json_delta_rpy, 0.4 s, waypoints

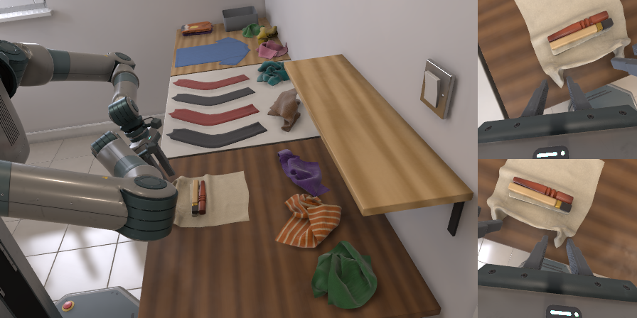R 425 57 794, 32 6 -95, 17 -98 0, 44. L 429 223 794, 31 -8 -95, -26 -97 0, 45. Base. Camera 643 -810 1528, 2 83 -56, 99 -10 -11

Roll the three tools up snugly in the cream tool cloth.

{"right": {"position": {"x": 5.8, "y": -2.6, "z": -16.0}, "rotation": {"roll": 0.2, "pitch": 0.2, "yaw": 0.2}}, "left": {"position": {"x": 1.8, "y": -2.2, "z": -16.0}, "rotation": {"roll": -0.2, "pitch": 0.1, "yaw": -0.6}}, "base": {"forward": 0.3, "left": 0.0, "turn_left": 0.0}}
